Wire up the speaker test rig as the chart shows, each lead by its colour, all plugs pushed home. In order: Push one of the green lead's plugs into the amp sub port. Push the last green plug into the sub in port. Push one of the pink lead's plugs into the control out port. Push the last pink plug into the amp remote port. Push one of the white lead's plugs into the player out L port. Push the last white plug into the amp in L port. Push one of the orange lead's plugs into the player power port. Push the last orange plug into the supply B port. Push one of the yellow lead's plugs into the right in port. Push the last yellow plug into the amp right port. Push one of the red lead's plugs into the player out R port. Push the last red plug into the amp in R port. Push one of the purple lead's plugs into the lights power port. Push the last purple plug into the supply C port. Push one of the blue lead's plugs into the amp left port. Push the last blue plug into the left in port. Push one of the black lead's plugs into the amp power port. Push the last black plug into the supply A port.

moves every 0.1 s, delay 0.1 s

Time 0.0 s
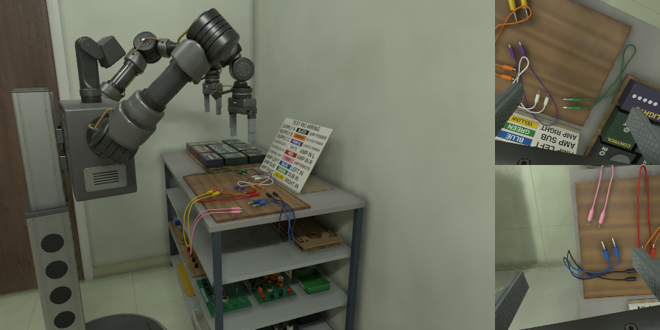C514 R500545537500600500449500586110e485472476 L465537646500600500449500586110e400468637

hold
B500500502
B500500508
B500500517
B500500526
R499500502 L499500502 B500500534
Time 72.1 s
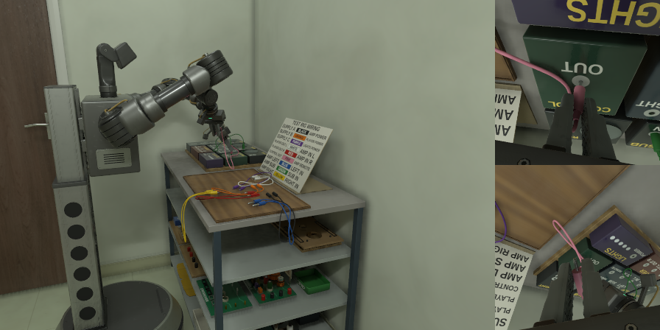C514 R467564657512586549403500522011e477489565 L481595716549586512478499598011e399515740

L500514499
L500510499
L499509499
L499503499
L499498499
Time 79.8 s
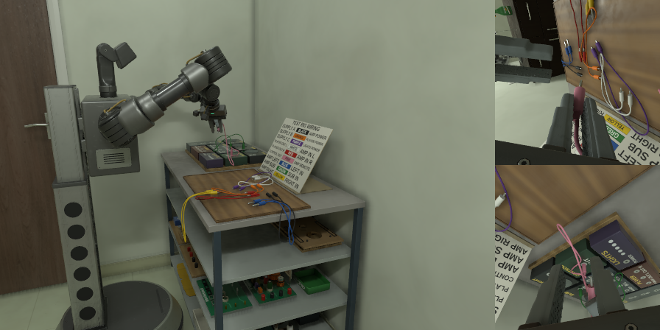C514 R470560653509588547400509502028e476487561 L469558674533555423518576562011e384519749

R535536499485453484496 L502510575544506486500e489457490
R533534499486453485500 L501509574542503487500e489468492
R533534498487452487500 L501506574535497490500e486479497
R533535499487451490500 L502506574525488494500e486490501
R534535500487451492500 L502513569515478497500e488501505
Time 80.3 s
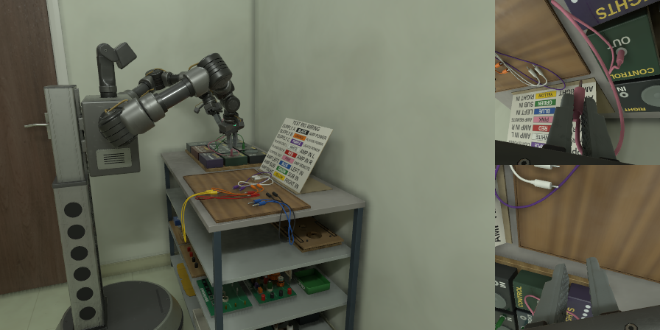C514 R487579653502596527438523425021e475493575 L469563712545585472532513594011e377501745

R534534500488450494500e493529543 L501524560507472499500e494510506
R534534499488450495500e494542544 L500536543502471500500e501516506
R535536497488451496500e489551548 L500545523501476500500e508519504
R527528498491461496500e486543541 L500550508501482500500e512521504
R513513500495480497500 L499551502500488500500e512522503
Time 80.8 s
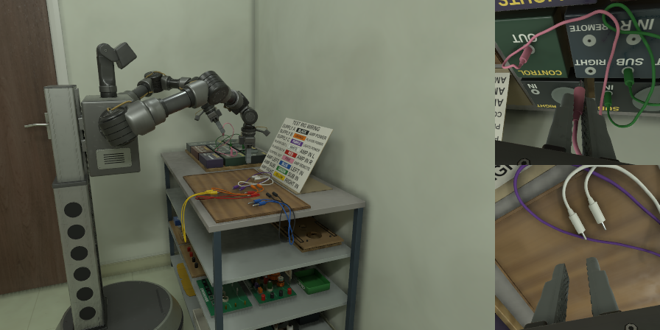C514 R505597653498600505523505403021e470510598 L469576738550587505490500600011e375506748

L499538500500494500500
R499499499500499499500 L499518499
hold
L499500499500499500500
hold
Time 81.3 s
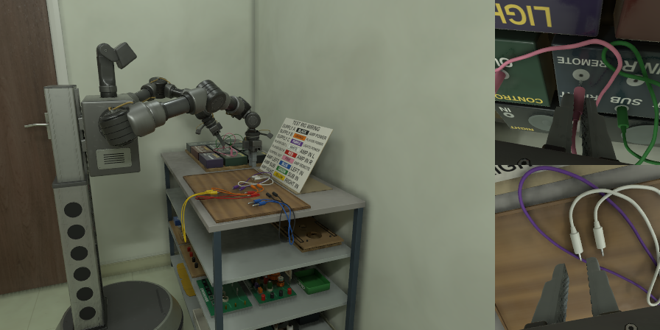C514 R509600653500600500541500409021e467515603 L468592739549587510479500598011e378513749

L500500500500500500500
R500500500
R500502499
R499513499e503513501 L500502499
R498525499e505522501 L501505500
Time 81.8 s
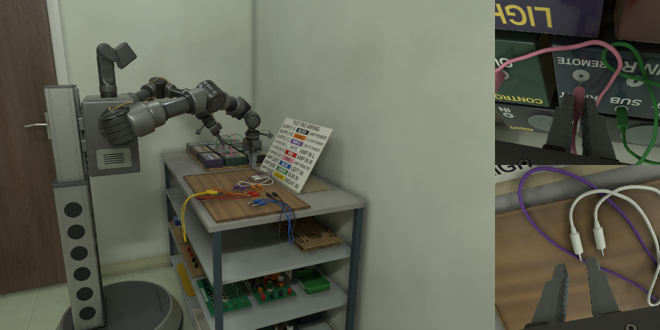C514 R509600653500600500541500409021e467516603 L468592739549587511479500598011e378513749

R498528498e503524502 L501508500
R499523498 L501510500
R499517499500499500500 L500513500
R499513500 L500518500
R500508501 L500516500
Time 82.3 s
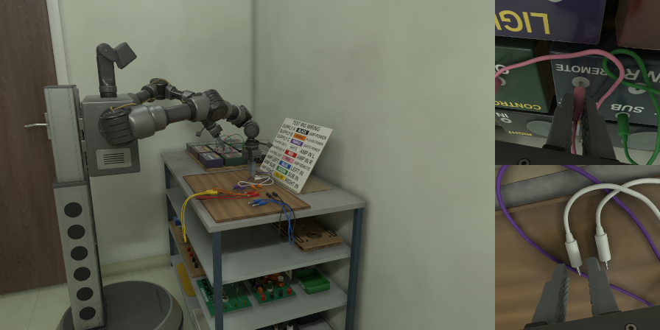C514 R508612652500600500541500409021e469525603 L468596739549586511479500598011e379515749

L500514500
R502501501 L500511500499501501500
R501501501500500500479
hold
R502501501
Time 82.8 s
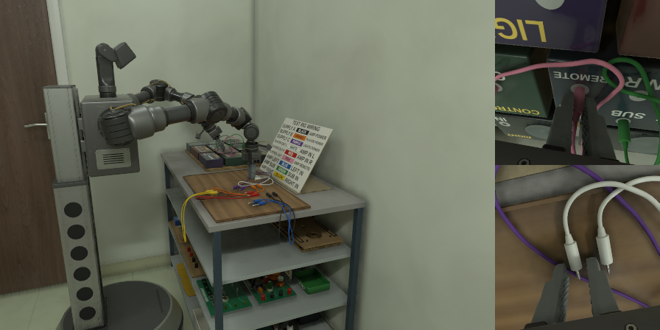C514 R507614652500600500541500409021e469527603 L468597738551586511479500598011e379517750

hold
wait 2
L500510500
L500504500
L500499500
L501497500
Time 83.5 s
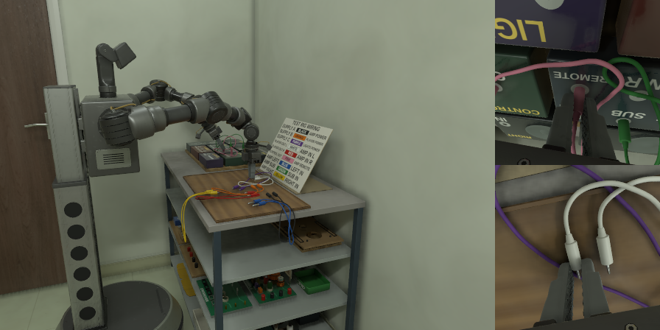C514 R508614652500600500541500409010e469527603 L468597739550586511479500598011e379517750

hold
hold
hold
L500497500500500500510
L500497500500500500508
hold
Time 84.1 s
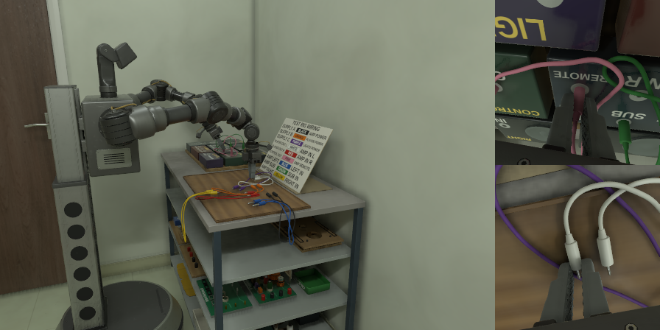C514 R508614653500600500541500409010e469526603 L469597739549587510480501598011e379517749

hold
R499490500 L494494499
R498469500 L486481497
R492452501503495499500 L478468495e478482503
R480445502506487497500 L475462495e475481503
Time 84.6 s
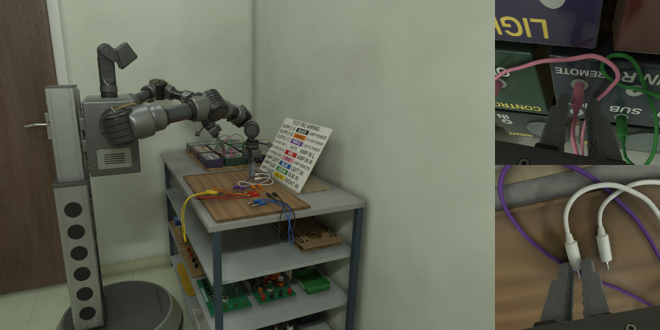C514 R508609653500600500541500409010e469522602 L466593738549587510479501598019e376515750

R470444503510481495500 L475456494500500500506e474479501
R465444504512478494500 L476448494e473476499
R461448503512476493500 L479445488496501501509
R454453500513474492500 L483447475489504501500
R448465494513475492500 L491460459480508501500
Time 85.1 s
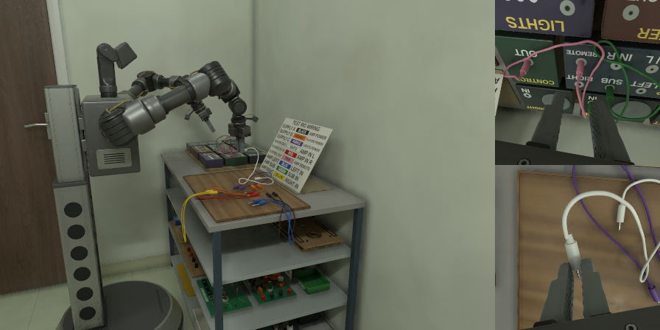C514 R493580654507598518569509428010e474496582 L454569734550587508480502598028e363504750

R443479487512476490500e501477457 L501476442471511502500
R451485496511475488500e497482472 L508488433465513502500
R468480517512474486500e494487490 L509492430463514502500
R484479526510479489500 L509491431462515502500
R494489517505489494500 L509491432461515501500e519531505
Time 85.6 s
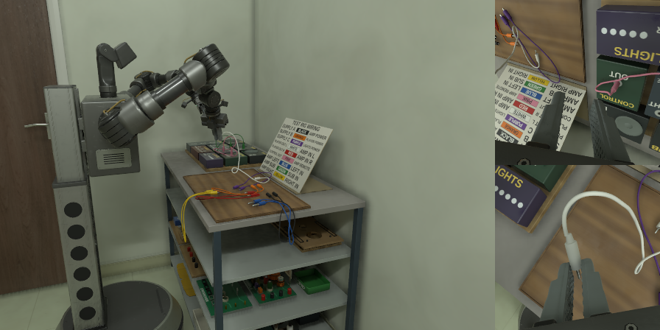C514 R469566653512589544595504468010e473484565 L455556705546578457497550587028e362507751

L510494435466512501500
L510500440474509501500
R500500498 L512507446483506500500
L513515453
L510515465497501500500
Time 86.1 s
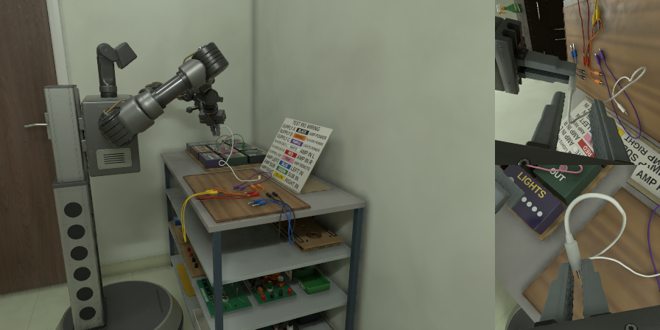C514 R467563657511586549597500477010e473484565 L462555673533545417510585551028e375521752

L505509482e514504495
L502502495e504499498
hold
hold
hold
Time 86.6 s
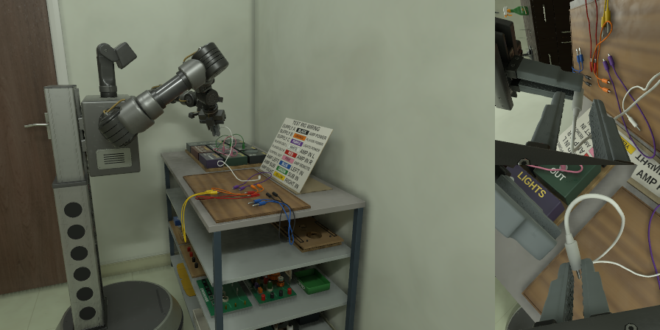C514 R467564657511586549597500477010e473484565 L465559664532543416511587549028e382523750

hold
hold
hold
hold
hold
hold
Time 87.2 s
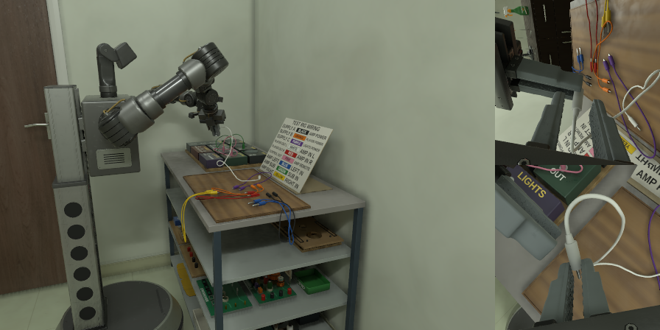C514 R467563657512586549597500477010e473484565 L465559664532543416511587549028e382523750

R500499498499499500500 L505503493
R499499497497499500500 L510506487
L510506488
L507504493500500499500
L503501497
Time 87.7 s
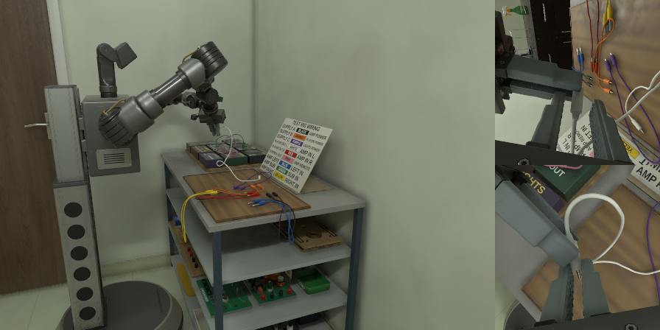C514 R467563656511587547598499478010e472483566 L468561660532543416511587549028e386524748

hold
hold
L500500500500500500491
hold
hold
hold
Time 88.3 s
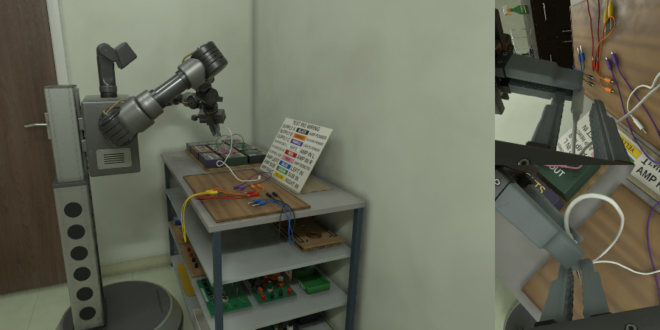C514 R467563656511587547598499478010e472483566 L469561660533543416512587549024e387525748

L499500500500500500481
hold
hold
hold
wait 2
R500500500500500500518
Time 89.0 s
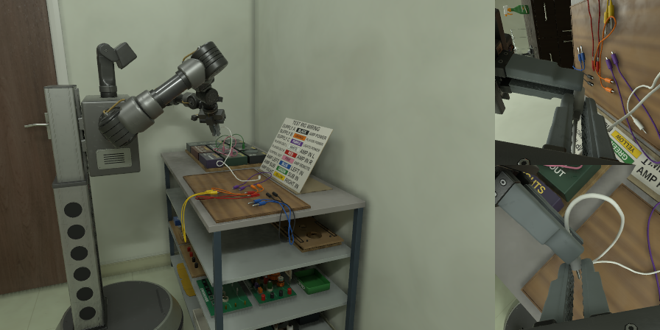C514 R467563656511587547598499478010e472483566 L469561660533542416512587548011e387525748

hold
hold
hold
R500493495 L502496506
R499480488 L505489518
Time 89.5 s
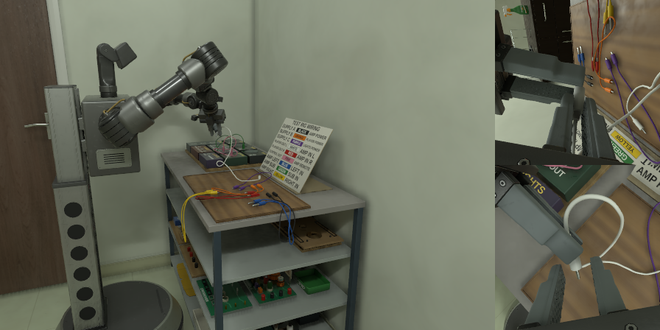C514 R467563656511587547598499478028e472483566 L468561660533543416512587549011e387525748

R509486486497499501500 L505487520
R528513490493498502497 L502491511
R544536496491497502500 L502498503
R549543498491497502500
R549543498490498502500
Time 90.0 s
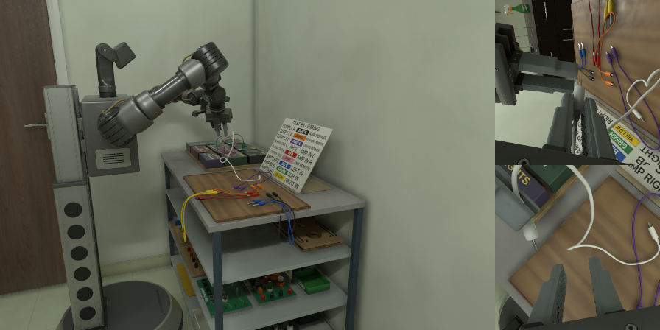C514 R477565652508591540598500481025e474485564 L470557666533543416512587549011e385523749

R546542497490498501500e506525527
R546541497491497501496e504526530
R547541498491497501500
R549542498490497501500
R549543497490497501500e496547545
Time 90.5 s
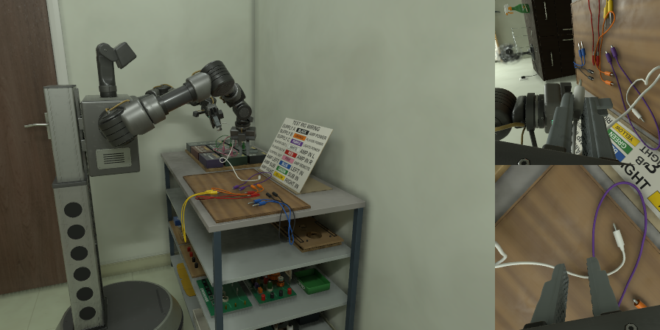C514 R502588652503597524599500486021e477500578 L470557666533543416512587549011e385523749

R537532498493498501500e494543539
R518516499
R504502500499500499500
hold
hold
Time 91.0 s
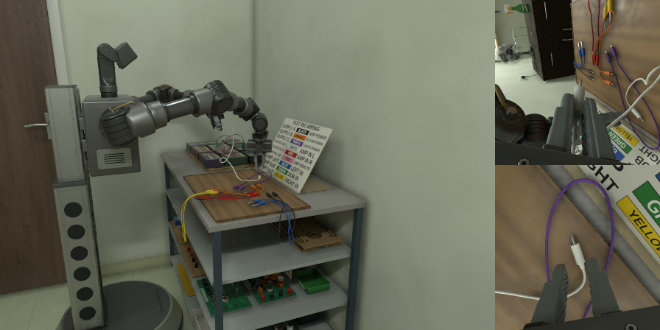C514 R517601651501599514599501489021e475516592 L470557667533543416512587548011e385523749

hold
hold
hold
hold
hold
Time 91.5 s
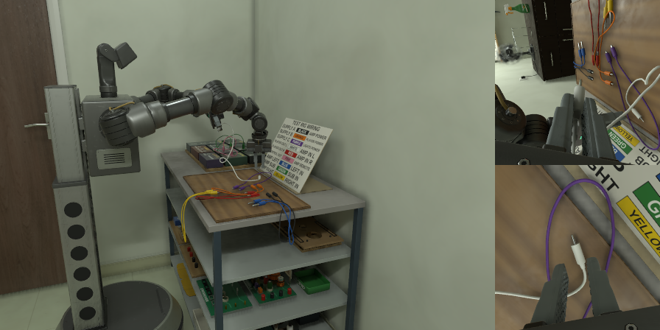C514 R517601652501599514599500489021e475515593 L470557666533543416512587549011e385523749

R500500501
hold
hold
R500512506500496500500e499515508
R501523512500492500500e496528517
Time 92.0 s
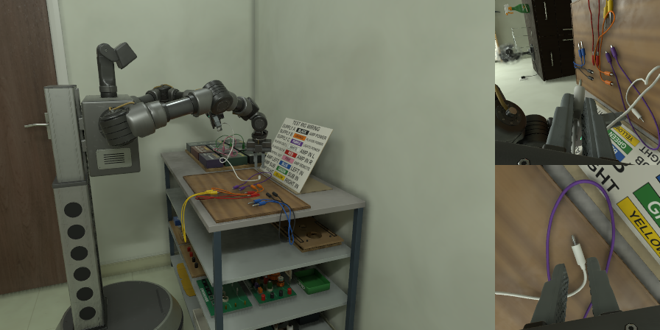C514 R517601652502599514599500490021e475516593 L470557666533543416512587549011e385523749

R500527511500493500500e494530517
R501522507500496499500e497523510
R500518503
R500514500
R500507499
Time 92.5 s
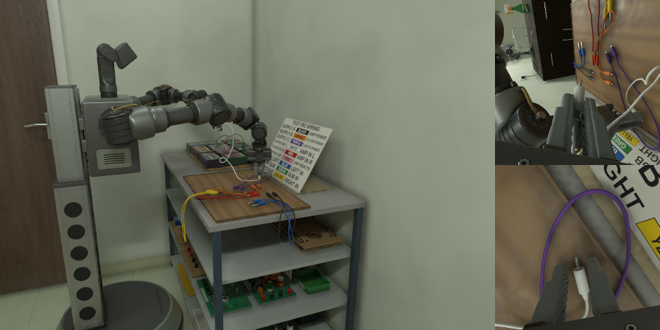C514 R517613656501599514600500498021e473528599 L470557666533543416512587549011e385523749

hold
hold
R500499500500500500497
hold
hold
hold
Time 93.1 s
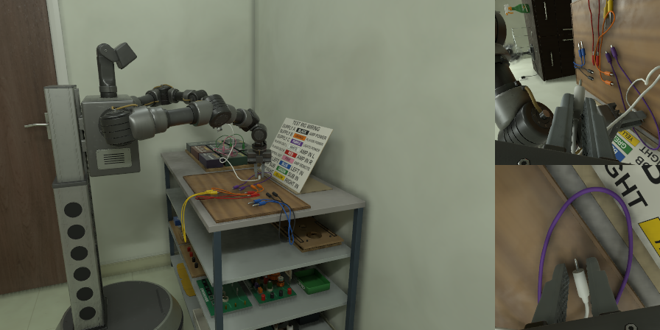C514 R517614656501599514600500498018e473529599 L470557666533543416512587549011e385523749

R500500500500500500482
hold
hold
hold
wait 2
R499479500500501500500 L491503526512502496500e485479503
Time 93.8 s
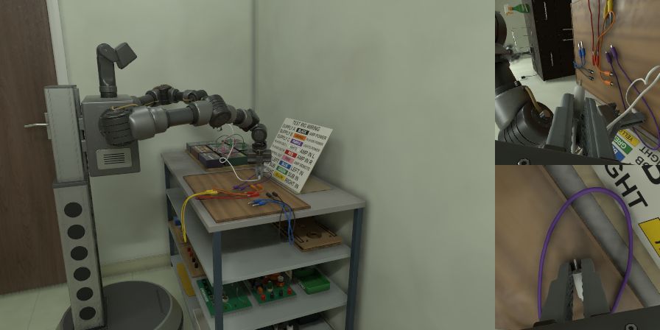C514 R517614656501599514600500498011e473529600 L470557666533543416512587549011e385523749

R497459501501506501500 L481507552525504492500
R487451504502521504500 L475506565530505489500
R475458507503535507500 L475507565531505490500
R472463509504545509500 L478507567532504490500e468472501
R472467509504549510500 L479507567532504490500e468476500
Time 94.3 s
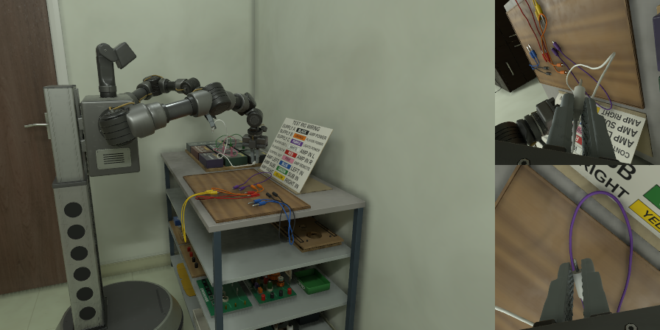C514 R510595658500599517593506463011e473518596 L459560694536570439527555579011e372511750

R471468509504550510500e505484484 L478506567531504490500e468483501
R469467510504550509500e502480485 L477505568530502491500e468491502
R469467510504550509500e499477488 L478504568525496494500e467499504
R470470509504550510500e496477491 L478504566518488496500
R468475508505550511500e496479491 L478504567511479498500e469517508
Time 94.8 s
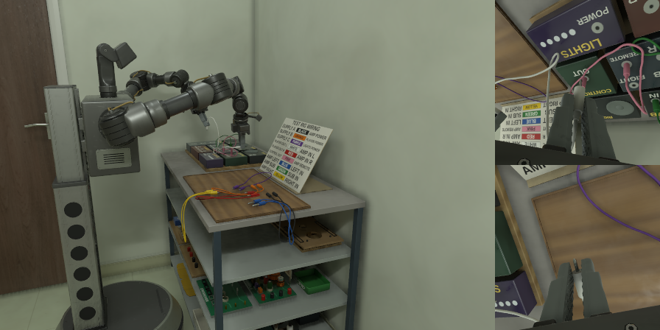C514 R495578663503597524526522406011e476508587 L447563728546586478531508595011e355504751

R465481506505550512500e497484492 L478506565506472500500
R460488503506549513500e502495491 L480516557502467501500
R458493500506549514500e506504492 L484528547501465500500
R458496499507549515500e504502494 L490539529501468500500
R459497500507548515500e498493498 L496545514501473500500
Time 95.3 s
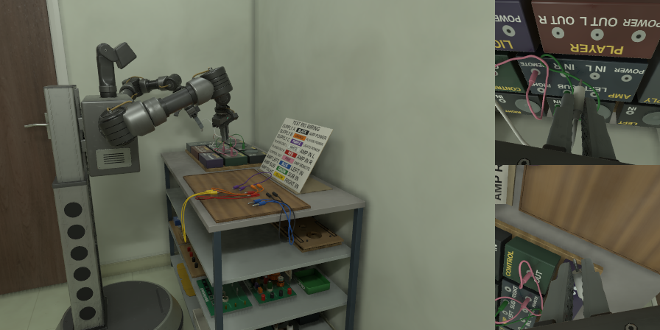C514 R475570664505595530439527425011e476502583 L436572756549587510479501598011e342513754

R462496504507548515500e492485502 L498549505501480500500e512520504
R469492508506548515500e489485508 L499546502500487500500
R482487519507548516500e488492515 L498531501
R497483528507546516500e486491517 L499512500500498499500
R503488521505531511500e488491512
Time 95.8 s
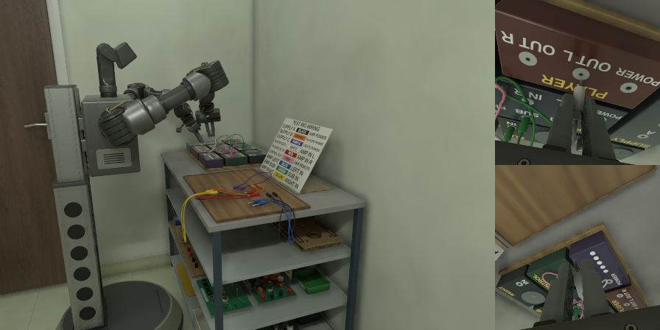C514 R460566669508593535400508502011e472497585 L435592759544587522454500589011e346521756

R502494508503513504500
hold
hold
hold
hold
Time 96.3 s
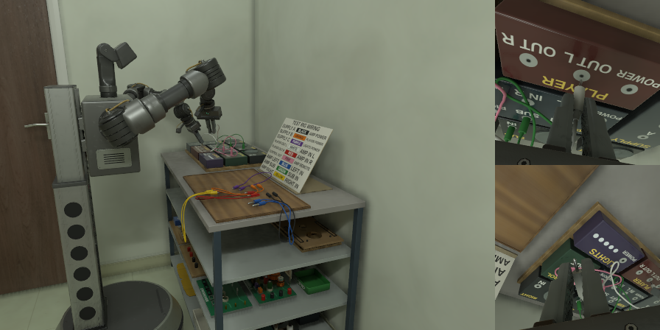C514 R460563673509593537402500522011e469495588 L435592758545587523454500589011e346521756

hold
hold
hold
hold
hold
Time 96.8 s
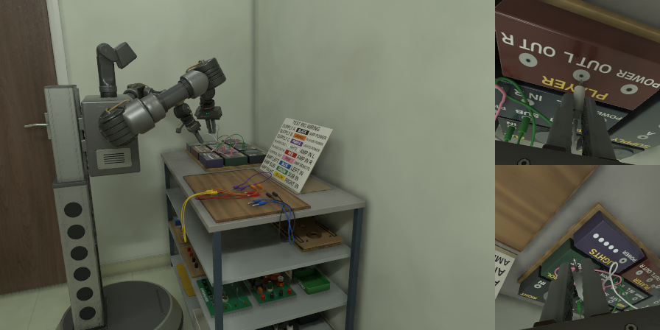C514 R460563673509593537402500522011e469495588 L435592758545587523454500589011e346521756

hold
hold
hold
hold
hold
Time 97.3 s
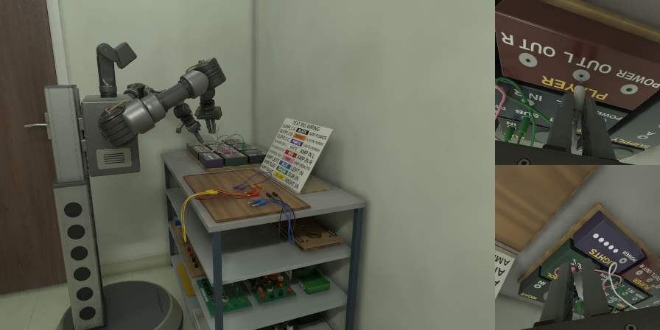C514 R460563673509593537402500522011e469495588 L435592758545587523454500589011e346521756

hold
L501502500
L501504500
L501507500
L500509500
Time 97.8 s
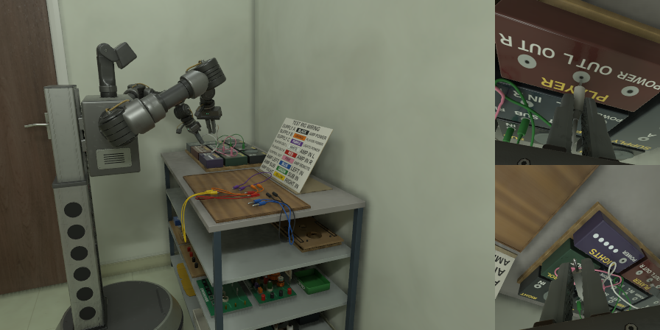C514 R460563673509593537402500522011e469495588 L435594759545587523454500589011e346522756

L500513499
L500518500
R501500501 L500516500e503509501
L499515500e502510501
Le503507501
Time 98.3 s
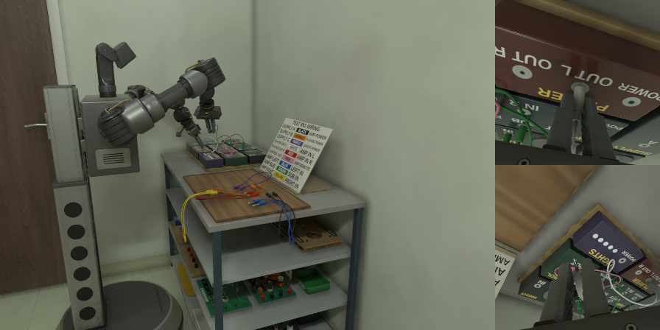C514 R460563672509593537402501522011e469495588 L435598758546586524454500589011e346524756

hold
L500503501
L500498501
L501496500
hold
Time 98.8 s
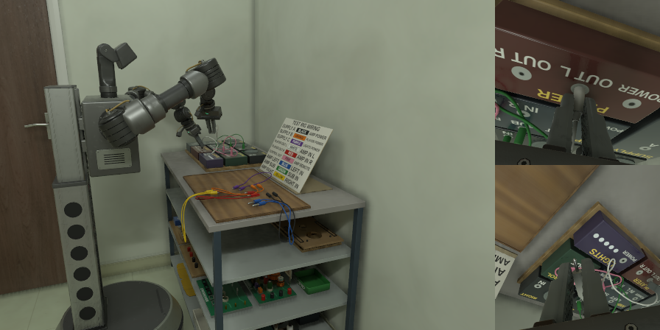C514 R461563673509593537402500522011e469495588 L435598758544587522454501589010e346525756

R499499499
hold
hold
hold
L500496500501500500510
L500496500501500499509
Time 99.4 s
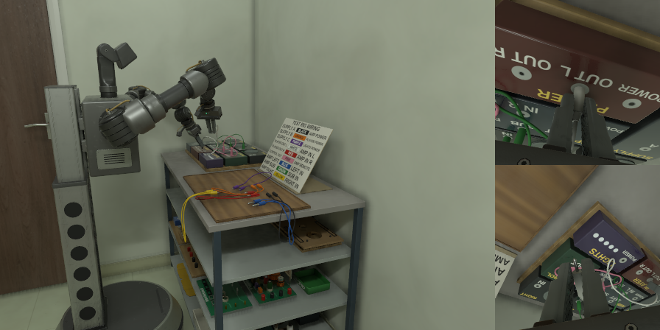C514 R460563673509593537402500522011e469495588 L435598758544587522454500589010e347525756

hold
hold
L498498499
L491487495
L482472491
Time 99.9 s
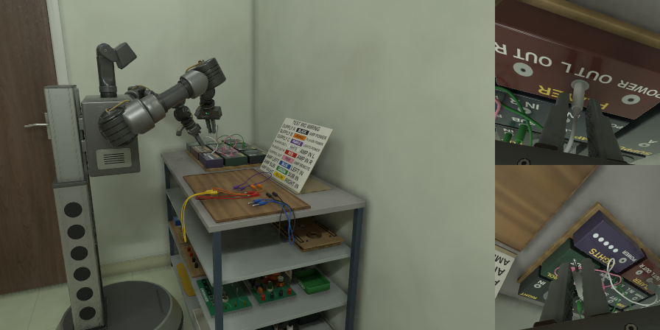C514 R460563673509593537402500522011e469495588 L435596758545586523454500589019e346524756

L477461489
L475455488500500501506
L477447487499500501500e486483496
L481442484497501501509e485475495
L493446471489506500500e492475494
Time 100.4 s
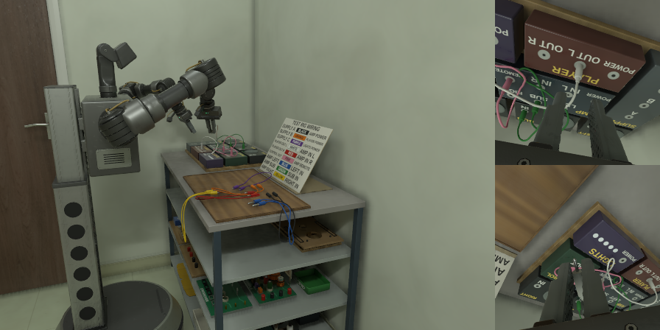C514 R460563673509593537402500522011e469495588 L424573752545586522454501589029e337520755

L507458456480512499500e501482495
L522475444473517498500e509490498
L533487438468519498500
L537492436465521497500
L537492436464521497500
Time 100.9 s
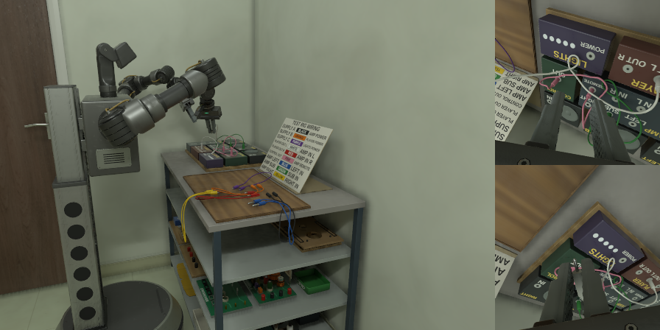C514 R460563673509593537402501522011e469494588 L433557727548584474478540589028e338512753

L536490436464521496500
L534490437465520496500e539514501
L530496442471517497500e539515500
L527503445478512498500
L522512449487507498500
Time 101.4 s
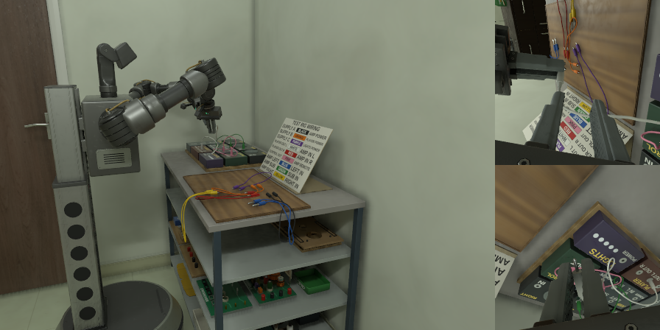C514 R460563673509593537402500522011e469495588 L452554696534550421508583556028e357517755

L516516455
L508512472
L503505489
hold
hold
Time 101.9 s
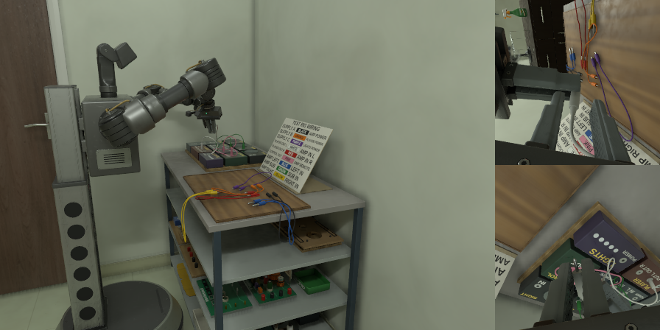C514 R460563673509593537402500522011e469495588 L458559681532544416511586549028e369523754

R500500500501500500500 L506503493
R500501500503500500500 L511505487
L510505486
L507503491
hold
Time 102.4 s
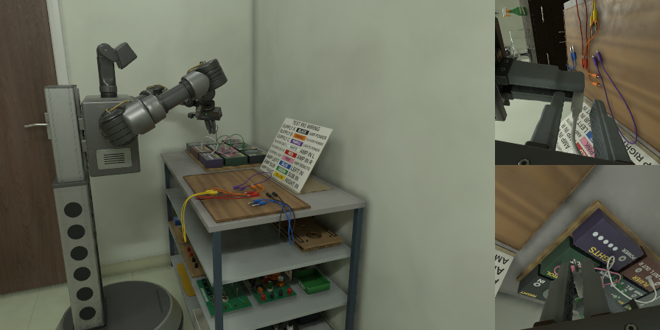C514 R461564673508592539402500522011e470495587 L462560677532543416511587549028e374524753

hold
hold
L500500499499500500491
hold
L500500500500500500500
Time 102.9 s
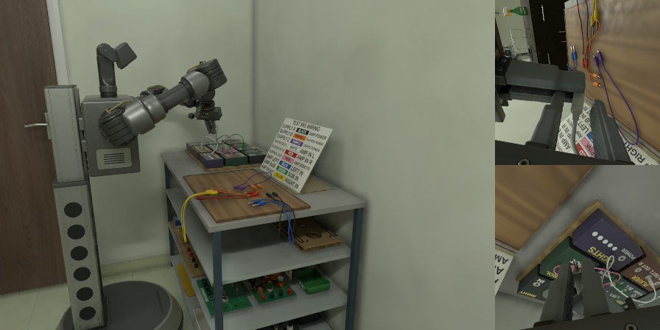C514 R460564673508592539402500522011e470495587 L462561676532543415511587548028e375524752

hold
L499499500500500500481
hold
L500500499
hold
hold
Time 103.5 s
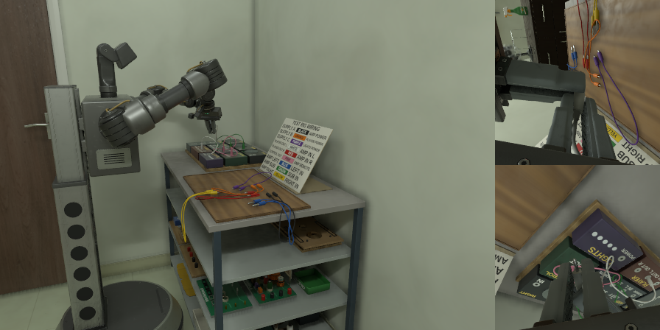C514 R460564673508592539402500522011e470495587 L462561676532543416511587548011e375524752

hold
R500499500500501500517
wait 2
L500500500
Le499495500
hold
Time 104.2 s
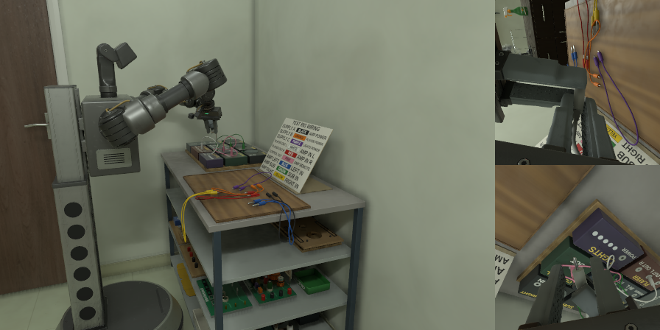C514 R460563673509592539403500522028e470495587 L462561676532543416511587548011e375524752

R499493496500499500500 L501496506501500500500
R499480489 L504491518502500499500
R507484478498496499500 L504491536509501497500
R521507466494490499500 L501498553521504493500
R532527458491485499500 L499504565531505489500
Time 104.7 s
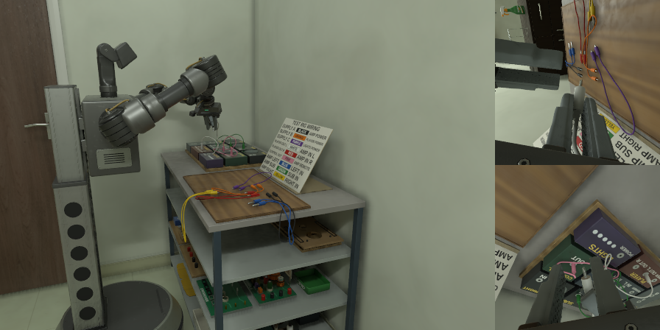C514 R461558669508592538402501520028e471492583 L463558684533546418513584553011e373520752

R537535456490484500500e518513473 L499508570536506488500e490457490
R537536457490484500497e515512476 L498509571537506488500e491460489
R536535457490484499500 L497507573537505488500e491472492
R535535457490484499500 L497506574535503489500e490490499
R536535457490484499500 L497506573531499491500e488499503
